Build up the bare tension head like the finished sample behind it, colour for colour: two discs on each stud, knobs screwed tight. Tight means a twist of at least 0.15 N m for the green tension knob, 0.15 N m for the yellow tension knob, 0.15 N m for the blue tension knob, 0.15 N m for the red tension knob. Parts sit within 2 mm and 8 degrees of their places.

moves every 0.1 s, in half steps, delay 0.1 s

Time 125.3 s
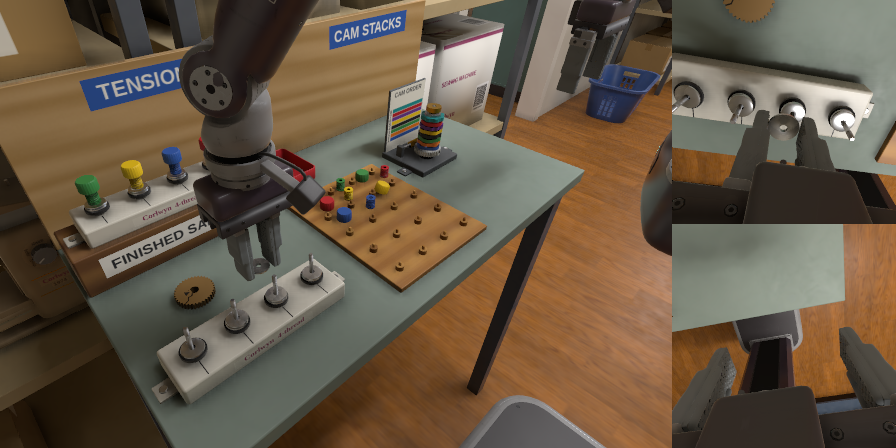C539 R609566426500600500574500567094e639451399 L479592337501600500575499566027e525484328

L438500429
L450502442
L466504460
L481508474
L491506487
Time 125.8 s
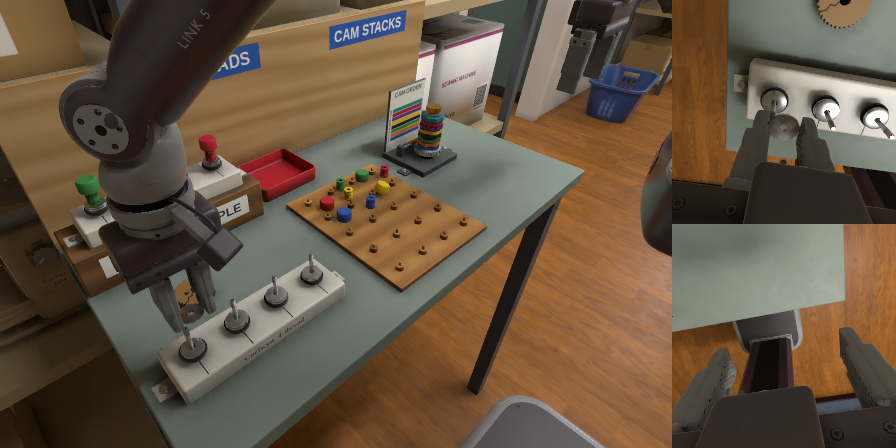C539 R609566425500600500574500567094e639451399 L464593320501600500575500566027e519493318

hold
hold
hold
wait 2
L506496501
hold
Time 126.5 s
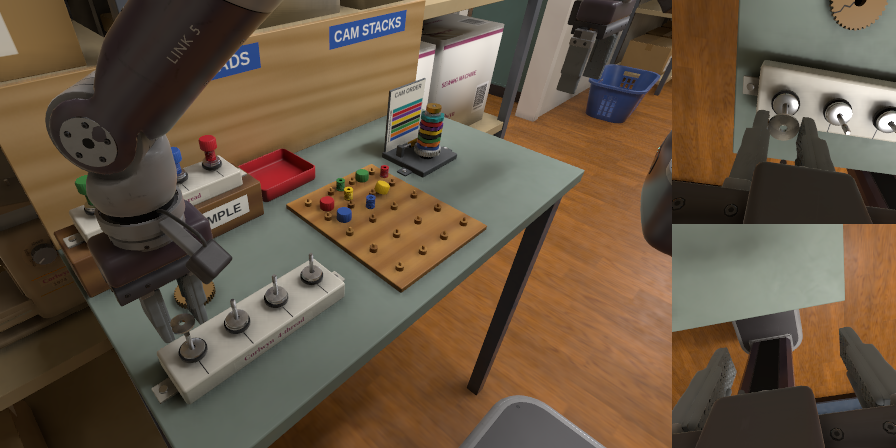C539 R609566425500600500574500567094e639451399 L463594318500600499575500566027e518495317

hold
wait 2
L503498500
L503500500
L503504500
L502508499
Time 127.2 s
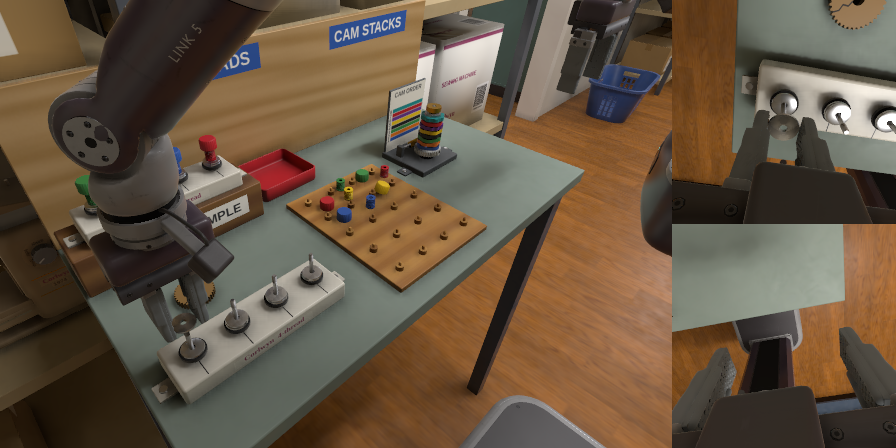C539 R609566425500600500574500567094e639451399 L463594318500600499575500566027e518495317

L502508499
L503508500
L503508500
L503510500
L503508500
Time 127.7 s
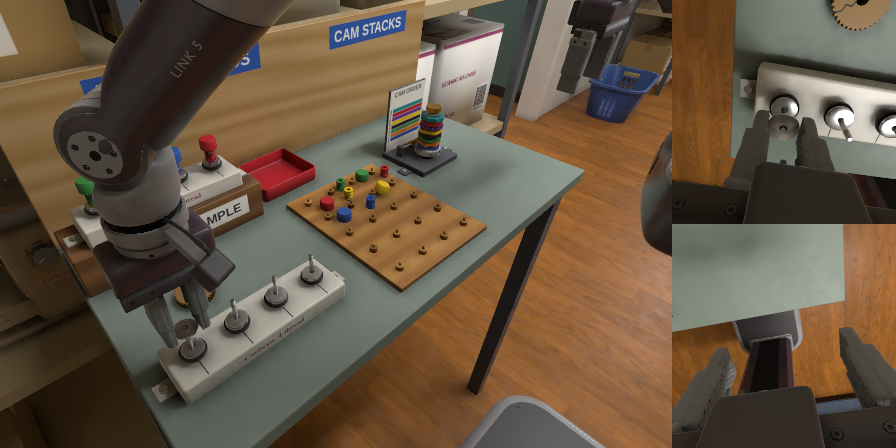C539 R609566425500600500574500567094e639451399 L463597318500600499575500566027e518497317

L503508500
L503508500
L504508499
L503508500
L503508500
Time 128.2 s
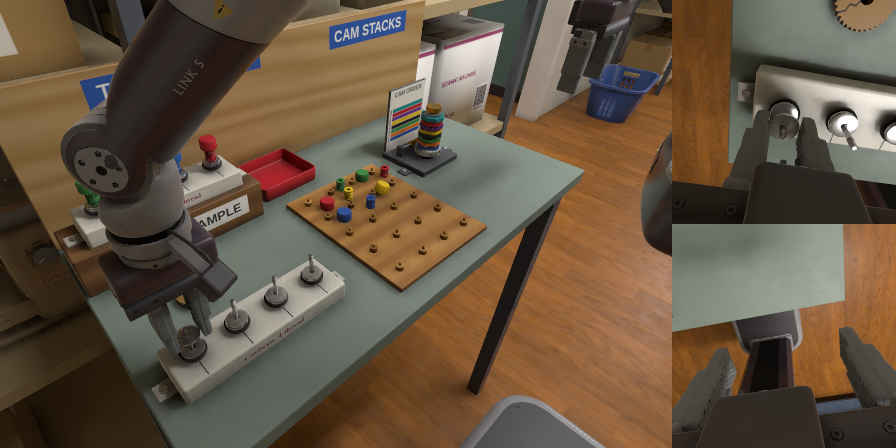C539 R609566425500600500574500567094e639451399 L463600318500600499575500566027e517499317

L502508499
L502508499
L503510500
L503510500
L504508499
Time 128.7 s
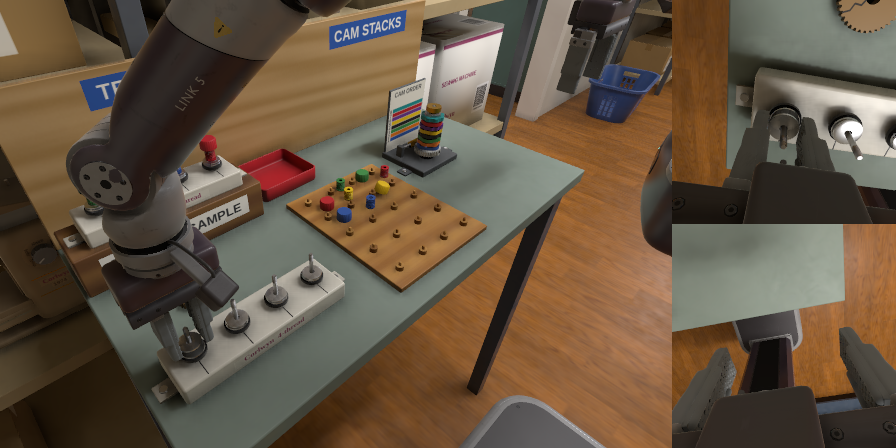C539 R609566426500600500574500567094e639451399 L463603318500600499575500566027e516501317

L504506499
L503504500
hold
hold
hold
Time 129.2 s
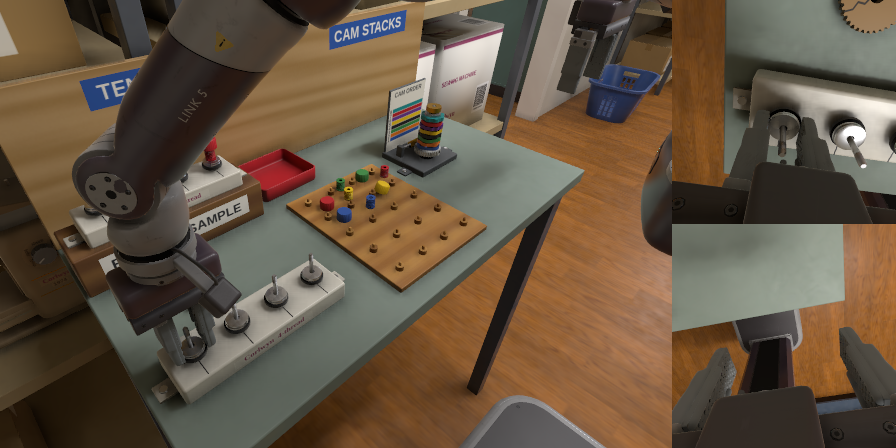C539 R609566425500600500574500567094e639451399 L463605318500600499575500566027e516503317

L503498500500500500511
hold
hold
hold
L502484499
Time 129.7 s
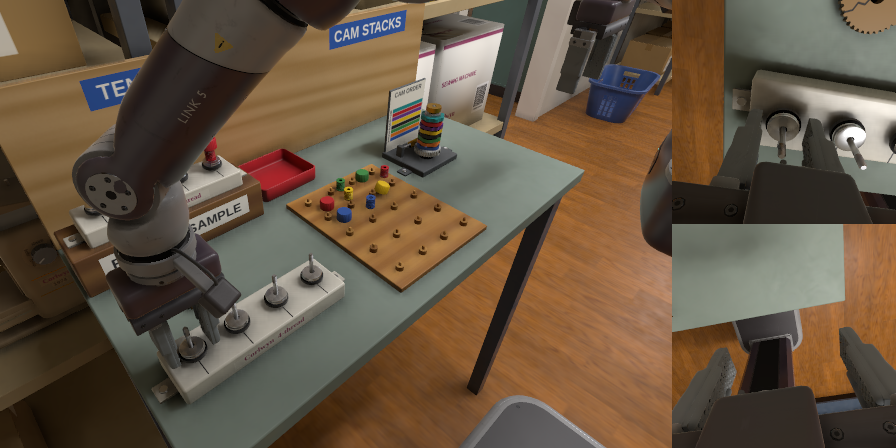C539 R609566426500600500574500567094e639451399 L463605318500600499575500566038e516503318

L502464499
L508446507500500500491
L518438521
L531446546500498500500
L548470572
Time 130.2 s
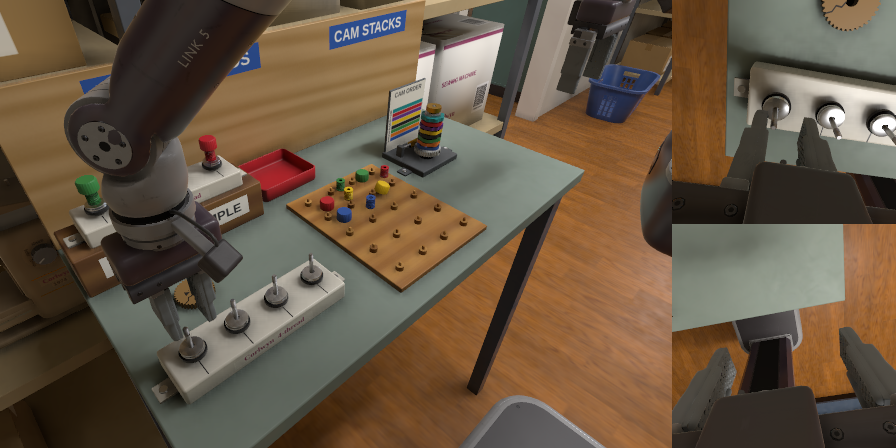C539 R609566425500600500574500567094e639451399 L465594321500600499575501566029e518495319

L557490587502498499500
L560498592502498499500
L559498593
L561500594500498500500
L561500594
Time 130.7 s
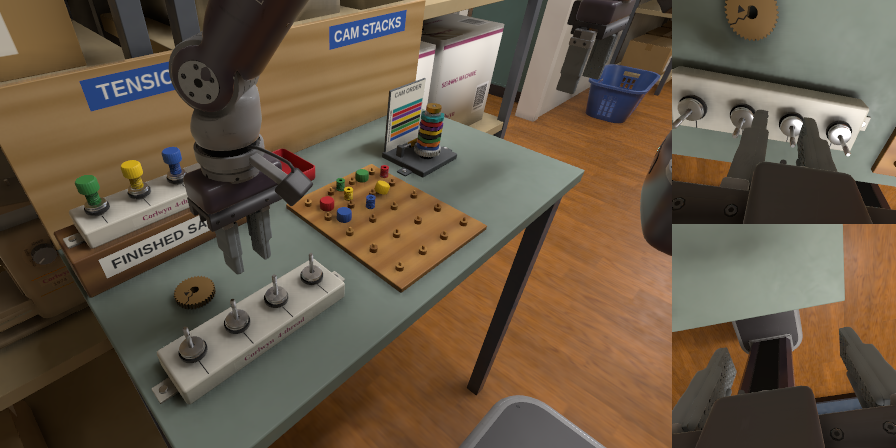C539 R609566426500600500574500567094e639451399 L478592344500600500574501568029e525486331

L561502594502498499500
L560502592502498499500
L560506592502498499500
L561508594502498499500
L560510595502498499500
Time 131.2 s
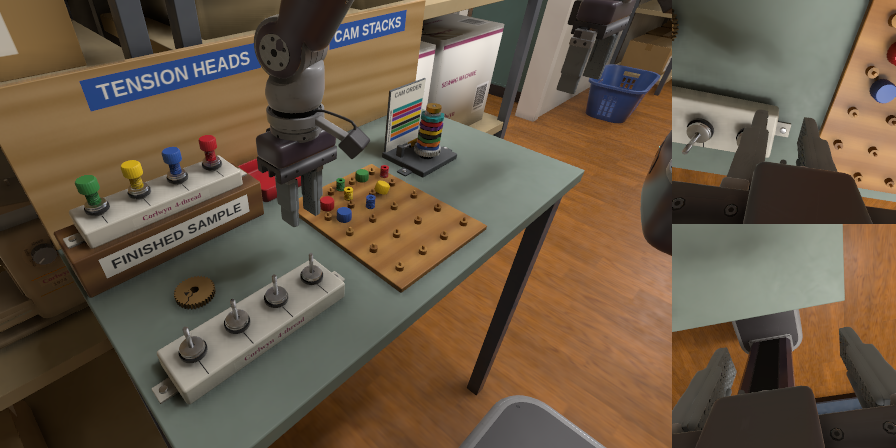C539 R609566426500600500574500567094e639451399 L494593368500600499572501569029e533483346

L559512593500498500500
L559512593500498500500
L560510592502498499500
L560510592
L559510593503498500500
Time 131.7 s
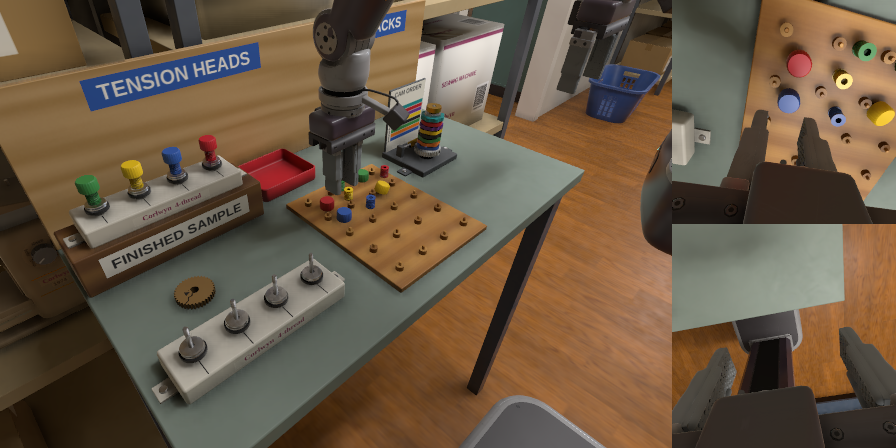C539 R609566426500600500574500567094e639451399 L508597392500600499571501571029e541486361

L559510593
L559510593502498499500
L559512593502498499500
L553514585
L545516571503498500500
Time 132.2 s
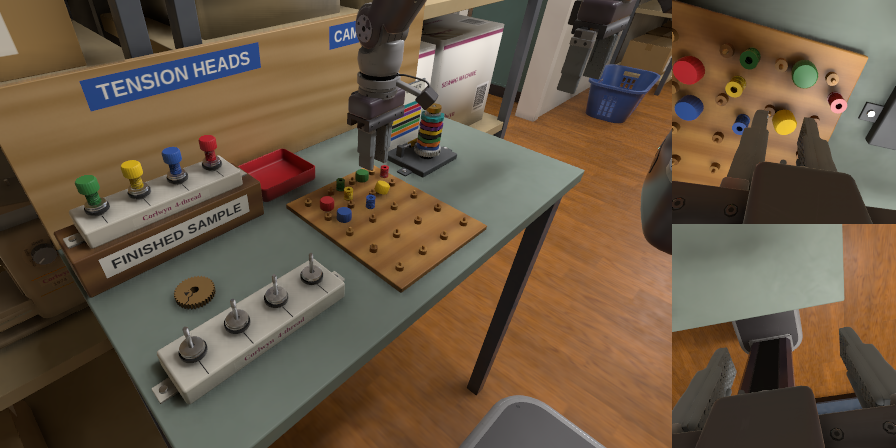C539 R610566426500600500574500567094e639451399 L523600417500600499570501572029e550493374

L533518552
L521522532
L511518515
L504510502500500500500
hold
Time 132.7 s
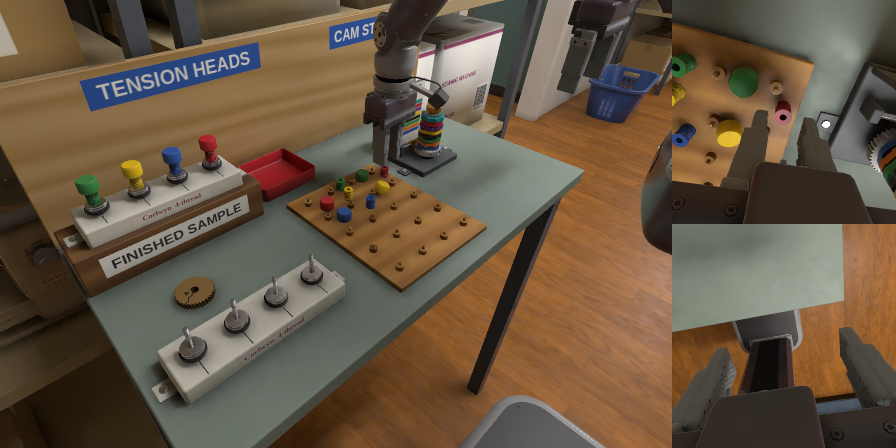C539 R610566426500600500574500567094e639451399 L529604427500600500569500572029e555501381

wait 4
L499498498
L498498497
hold
hold
hold
